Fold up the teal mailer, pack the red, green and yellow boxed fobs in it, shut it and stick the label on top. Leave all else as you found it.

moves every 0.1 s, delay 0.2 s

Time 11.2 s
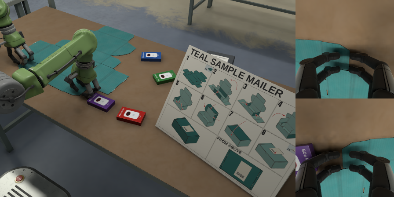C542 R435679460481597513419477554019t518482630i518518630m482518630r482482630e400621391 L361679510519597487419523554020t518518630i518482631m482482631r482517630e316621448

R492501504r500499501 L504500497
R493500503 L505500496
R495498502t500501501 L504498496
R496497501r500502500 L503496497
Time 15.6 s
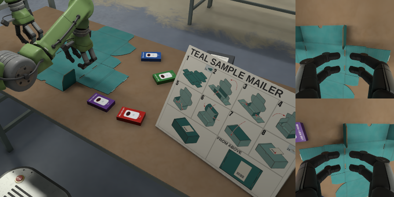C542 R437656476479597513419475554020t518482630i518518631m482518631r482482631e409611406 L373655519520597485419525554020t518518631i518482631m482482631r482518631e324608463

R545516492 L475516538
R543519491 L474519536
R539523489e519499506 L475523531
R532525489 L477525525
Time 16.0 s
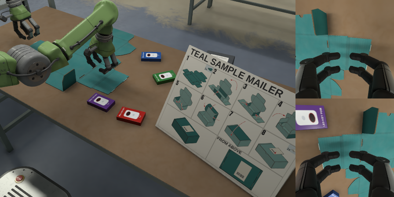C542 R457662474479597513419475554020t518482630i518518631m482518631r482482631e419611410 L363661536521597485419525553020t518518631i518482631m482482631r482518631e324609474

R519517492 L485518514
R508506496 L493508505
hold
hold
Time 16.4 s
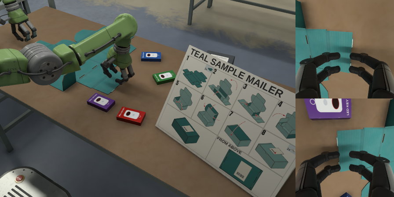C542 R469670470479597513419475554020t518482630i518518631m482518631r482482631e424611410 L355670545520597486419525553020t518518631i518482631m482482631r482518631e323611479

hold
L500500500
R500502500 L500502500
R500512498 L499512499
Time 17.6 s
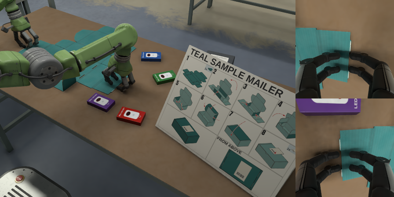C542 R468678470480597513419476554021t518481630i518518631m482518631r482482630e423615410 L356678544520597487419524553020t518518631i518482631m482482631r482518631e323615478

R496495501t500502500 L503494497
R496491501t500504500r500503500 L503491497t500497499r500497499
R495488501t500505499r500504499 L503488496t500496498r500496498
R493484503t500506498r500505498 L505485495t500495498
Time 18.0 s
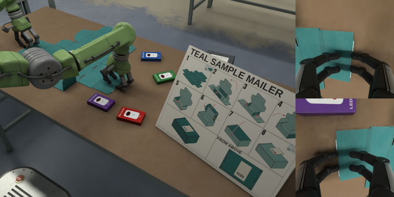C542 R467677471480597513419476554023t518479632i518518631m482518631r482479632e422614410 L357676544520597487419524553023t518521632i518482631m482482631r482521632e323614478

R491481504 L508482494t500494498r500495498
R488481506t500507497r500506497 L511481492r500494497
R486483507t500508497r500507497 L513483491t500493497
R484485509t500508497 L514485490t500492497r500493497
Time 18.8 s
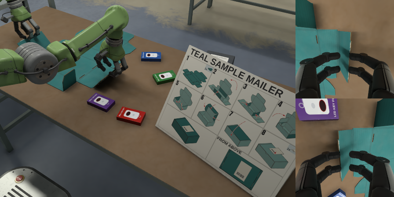C542 R460663475481597513419477554017t518485628i518518631m482518631r482486628e419610412 L364663539520597487419524554017t518515628i518482631m482482631r482515628e326609475

R482496510t500499503r500497503 L517496488r500502502
R484500509t500498503r500496503 L515500489t500503503r500503503
R488504506t500497503r500495503 L511503491t500503503
R501504498t500496503r500494503 L498504500t500504503r500504503
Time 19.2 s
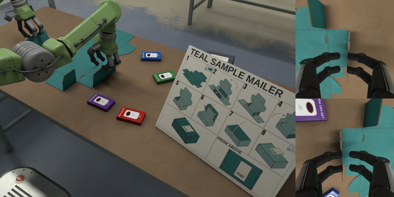C542 R453660480480597513419476554015t518487629i518518631m482518631r482487629e417610413 L370660535520597487419524553015t518514629i518482631m482482631r482514629e327608473

R513504490t500495504 L486503508t500505503
R520502485t500494504r500493504 L479502512t500506503r500505503
R522501487t500495503r500494503 L480501514t500505503r500504503
R526498498t500496502 L489497522r500503502
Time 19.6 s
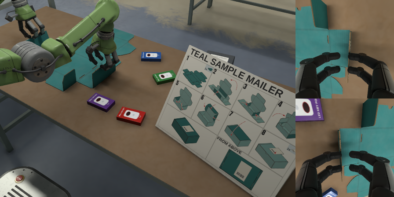C542 R456660478480597513419476554017t518484630i518518631m482518631r482484630e419610412 L368660536520597487419524553018t518516630i518482631m482482631r482517630e326608474

R528494512t500500499r500501499 L500493530t500499499r500500499
R521495529 L518495531
R511499541r500502499 L533499528
R502504546t500501499 L542504521r500499499
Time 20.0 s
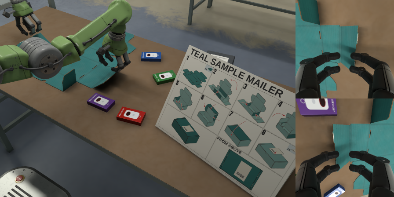C542 R467660480479597513419475554021t518481632i518518631m482518631r482480632e427606419 L366659547520597486419525553021t518519632i518482631m482482631r482519632e329604485

R495510545 L543510514
R490520535e504494525 L536521505e514495510
R488528524 L526528498
R490521512 L515522496
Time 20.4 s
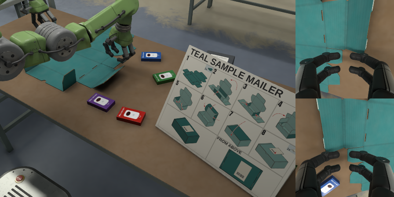C542 R467663500479597512419476554020t518482631i518518631m482518631r482481631e432602432 L383663556520597486419525553020t518518631i518482631m482482631r482518630e338599494

R495509504e499502503 L507509497e504509501
R498502500e500501502 L502502498e501507500
hold
hold
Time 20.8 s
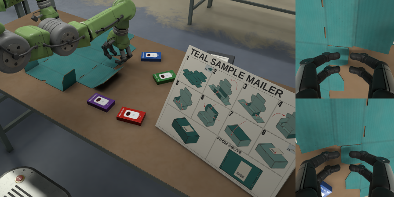C542 R465671504480597513419476554020t518482631i518518631m482518631r482481631e431603434 L389670555520597486419524553020t518518631i518482631m482482631r482518630e341602495

hold
hold
hold
R499511501 L501510499
R499521503 L502520500
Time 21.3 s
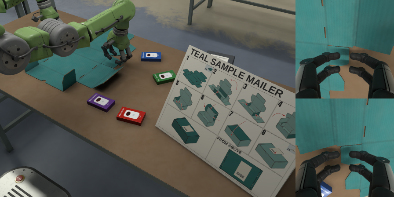C542 R465671505480597513419476554020t518482631i518518631m482518631r482481631e431604434 L389671555520597486419524553020t518518631i518482631m482482631r482518630e341602495

R499520502 L503520499
R498513502 L503513499
R496506501 L503506497
R495501501 L503501496
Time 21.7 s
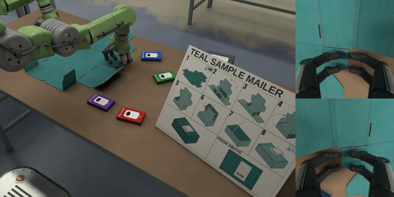C542 R464678506480597513419476554020t518482630i518518631m482518631r482482631e432605436 L390678555520597486419524553020t518518631i518482631m482482631r482518630e342603496

R494501501 L504501495
R494501502 L504500495
R494499502t500501500r500501500 L504498496t500499500
R495496501 L503496496r500498500
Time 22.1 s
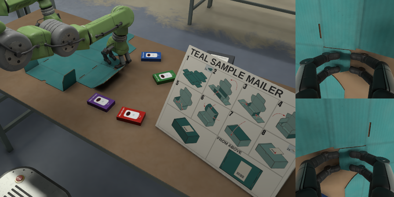C542 R463678507481597513419476554022t518480631i518518631m482518631r482480631e431605436 L391678554520597487419524553022t518520631i518482631m482482631r482520631e343603496

R495493501t500504500r500504499 L503493496t500496499
R495489501t500505499 L504489496t500495498r500495499
R494486501t500506498r500506498 L505485495t500494497
R492484502t500507497r500507497 L507484494t500493497r500494498
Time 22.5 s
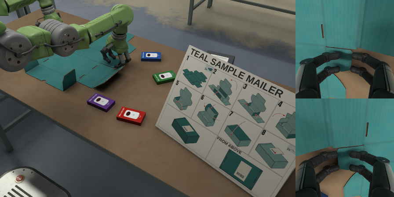C542 R463676507480597513419476554024t518478632i518518631m482518631r482478632e431605436 L392676554520597487419524553024t518522632i518482631m482482631r482522632e343603495

R489483504t500508497 L509484492r500493498
R487484506t500509497r500508496 L511485491t500492497r500493498
R485487508 L513487489t500492497r500493498
R483490509t500507498r500506498 L515490488t500493497r500494498
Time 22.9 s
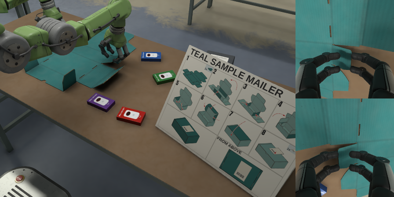C542 R461668509481597514419477554021t518480630i518518631m482518631r482481631e429603436 L394668553520597487419523554022t518520631i518482631m482482631r482520631e343601494

R483494509 L515494488t500495499
R484496508t500502501 L514496489r500499501
R485498507t500500503r500499503 L513497489t500500502r500501503
R485499507t500498504r500497504 L513499489t500502503r500503504
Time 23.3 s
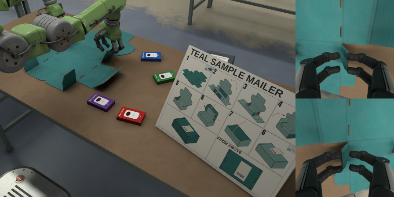C542 R455663512481597514419476554014t518488626i518518631m482518631r482488627e427601438 L399663549520597487419524554015t518513627i518482631m482482631r482512627e346599492

R485501507t500496505r500495504 L513501489t500503504r500504504
R485504507t500494505r500494504 L513504489t500504504r500506504
R486507507t500493506r500493505 L513507490t500505505r500507505
R486509507t500492506r500492505 L512509490t500507505r500508505
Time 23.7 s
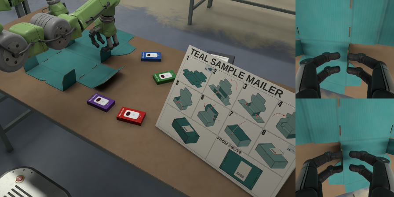C542 R450662516480597514419476554014t518488628i518518631m482518631r482487628e425601440 L405662545520597487419524554015t518513628i518482631m482482631r482513628e348599490

R487512506t500491506r500491505 L512511490r500509506
R487515506t499490507r500490506 L511514491t500509506r500510506
R487512508r500496502 L513511492r500503501
R487508507t500498501r500501499 L512508490r500498498
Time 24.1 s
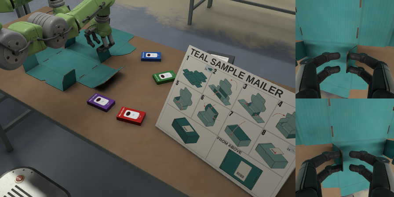C542 R444666519480597513419476554022t518479633i518518631m482518631r482480633e423602442 L410665542520597486419524553022t518520633i518482631m482482631r482520633e351599489

R487510505t500500499r500503498 L510510490t499500500r500497497
R489512503t500502498r500503498 L507512491t500499499r500497498
R493513503t500503498 L505514494t500498498r500499499
R495514502t500503498 L503515497t500498498
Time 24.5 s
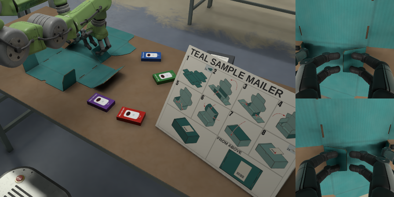C542 R440670522480597513419476554024t518478633i518518631m482518631r482481631e421603443 L415670539520597486419524554024t518522633i518482631m482482631r482519631e353601488

R498514501t501503498 L502513499t500498498
R499510499 L500509499
R499495498t500501499 L499495498t500499500
R500479498 L498478499t500499500
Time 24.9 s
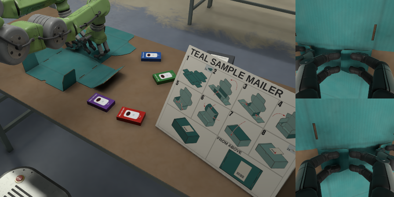C542 R438676523480597513419476554020t519481631i518518631m482518631r482482631e420604444 L416676538520597486419524553021t518519630i518482631m482482631r482518630e354602488

R500465498 L498466499
R501461497 L497462500
R503464497 L496464501e500489503
R503470495500497500500 L493470501500500501500e498494502
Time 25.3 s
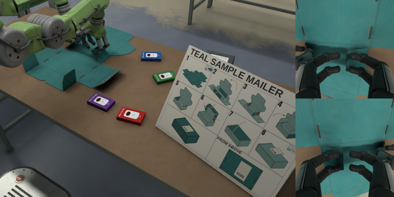C542 R439664523480597514419476554020t518482630i518518631m482518631r482482631e420602443 L415664538520597487419524553020t518518631i518482631m482482631r482518630e353599487

R494483489502486498500 L479482492502500504500
R484494483504475496500 L465494480504500507500
R478500480504469495500 L459500472505500509500
R478499482505468495500 L459499470506501509500
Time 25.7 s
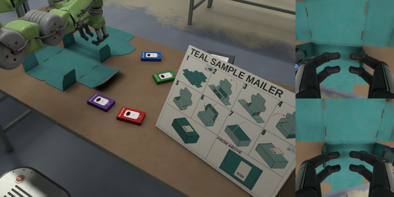C542 R437656519480597513410477537020t518482630i518518631m482518631r482482631e418601439 L407656535516598490418518554020t518518630i518482631m482482631r482518630e348601482

R479502485505468495500 L461500469505501509500
R479503487505468495500 L464502468504500509500
R479504489505468495500 L466503466503500507500
R477506491505468495500 L466504464
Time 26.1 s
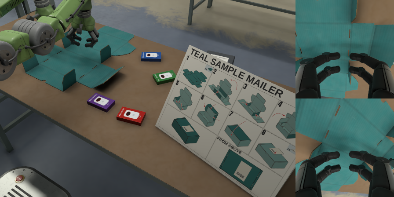C542 R427656512482598512402484489020t518482630i518518631m482518631r482482631e412604433 L390655523504600499417504555020t518518630i518482631m482482631r482518630e337607467

R475509492504468495500 L467505464500500502500
R474512494504468496500 L471508468
R476517496504468496500 L482514480
R480523498505469496500e491505495 L494519493
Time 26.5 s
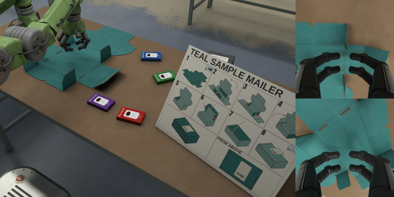C542 R417660509484598510417492444020t518482630i518518631m482518631r482482631e407606429 L377657509501600501417500555020t518518630i518482631m482482631r482518630e325611453

R488532499504475497500 L500521499
R495537499502483498500 L501519500
R498531499501492499500 L500511499
R499520498 L499503498
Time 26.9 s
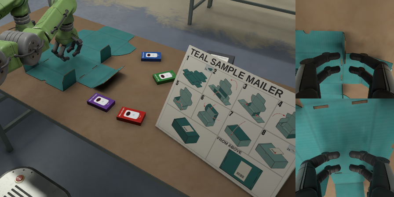C542 R411675509485599509444499417020t518482630i518518631m482518631r482482631e404610428 L375667507500600500417500555020t518518630i518482631m482482631r482518630e323614451

R500512498501500500500
R500510498
R500510498t500500501
R500510498t500500502
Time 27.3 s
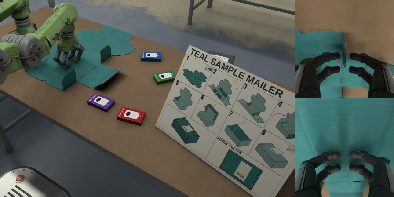C542 R411678509486599510445501416020t518482629i518518629m482518631r482482631e404611428 L375667507500600500417500555020t518518630i518482631m482482631r482518630e323615451

Ri500500503
Rt500499503 L501500501
Ri500499504 Lt500497500i500503500m500503500r500498500
Rt501498504 L501500499t500495500i500505500m500505500r500495500
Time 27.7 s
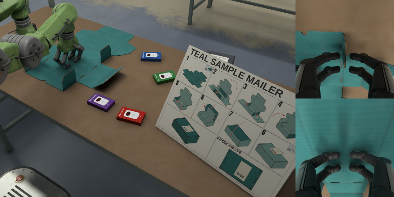C542 R411679509487599510445501417019t518483629i518519628m482518631r482482631e404611428 L375667507500600500417500555020t518518630i518482631m482482631r482518630e323615451

Ri500499505 L502500498i500505500m500505500
Rt501497505 L503499498t500497500i500505500m500505500r500495500
L503499498t500497500i500505500m500505500r500495500
Ri500501505 Lt500497500i500505500m500505500r500495500
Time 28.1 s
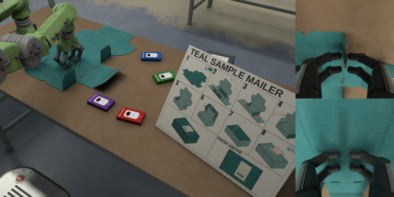C542 R411678509487599510445501416018t519483630i518517629m482518631r482482631e404611428 L375667506500600500417500555010t518513631i518487631m482487631r482513630e323615451

L502500499t500496500i500505500m500505500r500495500
Rt500496504 L503500499t500496500i500505500m500505500r500495500
Ri500502505 L503500499t500496500i500504500m500504500r500495500
L505499502t500499498i500505497m500504497r500496498
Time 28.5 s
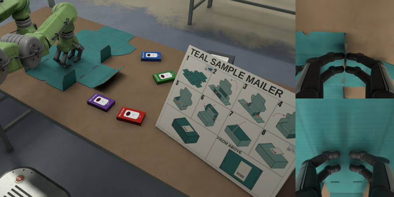C542 R411678509487599510445501416018t519483630i518517630m482518631r482482631e404611428 L376666506500600500417500555001t518509631i518493631m482493631r482507631e324614451

Rt499496504 L507498505t500494495i500512491m500511492r500489492
Rt499495504i500503505 L510497507t500489491i500519485m500518486r500483486
L512497509t500488491i500519485m500518486r500482486
L514498511t500487491i500520486m500520486r500481486
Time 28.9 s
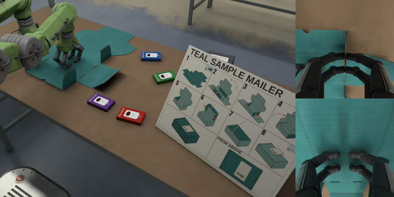C542 R411678509487599510445501417018t518483630i518517630m482518631r482482631e404611428 L379666507500600500417500555000t518508630i518494630m482494630r482506630e326614453

Rt500495505i500505506 L515499513
R500511496 L515501514t500487492
Ri500507506 L515504514i500521485
Ri500508505 L514507514
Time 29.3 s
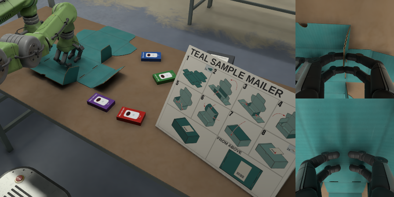C542 R411678509487599510445501416017t518482631i518515630m482518631r482482631e404611428 L383665512499600500417500556000t518508629i518494631m482495630r482506630e331613458

Ri500509505 L513509514
L511512513i500522483
Rt500496504i500510505 L509513511
Ri500510505 L507514509
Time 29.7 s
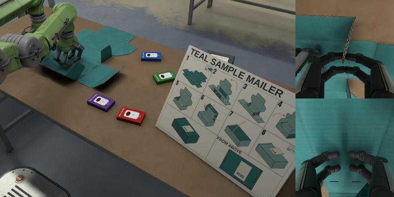C542 R411678510487599510445502416017t518482631i518515630m482518631r482482631e404611428 L388668517499600499417500556000t518508629i518493632m482495630r482506630e336612463

Ri500510505 L507515508t501488494i500523481
Ri500511505 L506516506
L504514504
L502510501
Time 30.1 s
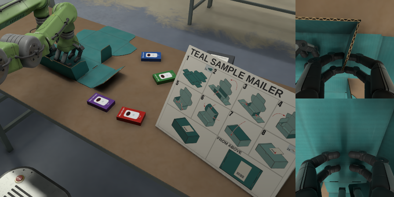C542 R412678510487599510445501416017t518483630i518516630m482518631r482482631e404611428 L391673521500600499417500556000t519509629i518493633m482495630r482506630e338613466

Ri500511506
Rt500494505
Ri500512506 Li500523479
Lt500491495i500518485m500515490r500485490
Lt500497499i500507496m500506497r500494497
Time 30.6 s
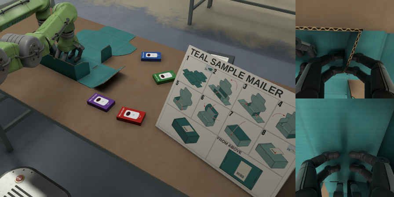C542 R412678510487599510445501416018t518483630i518517630m482518631r482482631e404611428 L391675522500600500417500556000t519509630i518493632m482495630r482506630e338613467

Rt500493505 Lt500501500i500499500m500499500r500501500
Ri500512507 L501503499t500501500
Lt500502500i500497501m500498500r500502500
Ri500513507 Lt500503500i500497500m500498500r500502500
Lt500507500i500490499m500491500r500508500
Rt500493505 Lt500512502i500487499m500486500r500513500
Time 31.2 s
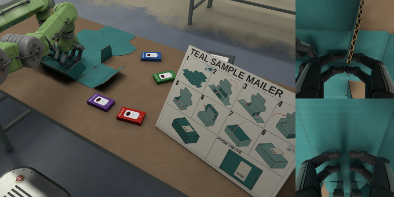C542 R412678510487599510445501416018t518483630i518517630m482518631r482482631e404611428 L392675522500600500417500555004t519511630i518491633m482493630r482508630e338614466

Lt500516501i500484499m500482500r500517500
Rt500492505i500514507 Lt500516504i500483501m500482502r500519502
Lt500514508i500482508m500482509r500519509
Lt500516514i500485513m500485514r500515514
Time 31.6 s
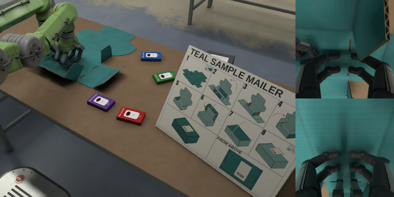C542 R412678510487599510445501416018t518483630i518517630m482518631r482482631e404611428 L391675522500600500417500555033t519526631i518477631m482477631r482522630e338614466

Ri500514508 Lt500510511i500492511m500491511r500508511
Li500494507m500493507r500506507
Ri500515508
Lt499503501
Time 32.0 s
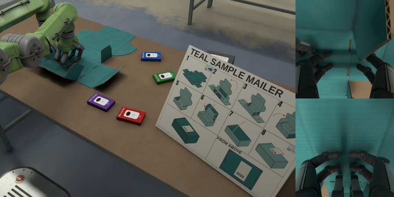C542 R412678510487599510445501416019t518482630i518517630m482518631r482482631e404611428 L392675522500600500417500555066t519541645i518459644m482459644r482541644e338613466

Lt499513501
Lt500509500
Ri500516508 Lt500500499
Lt500493500i500506500m500507500r500494500
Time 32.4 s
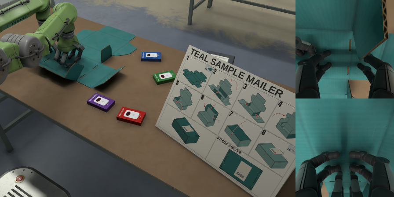C542 R412678510487599510445501416019t518482630i518517630m482518631r482482631e404611428 L392675522500600500417500555076t518549647i518457646m482456646r482543646e338613466

Lt500484499i500518498m500519498r500482498
Lt500481498i500526496m500526496r500474496
Ri500517508 L499502499t500501500i500493501m500492501r500507501
L498497501t500508501m500483502
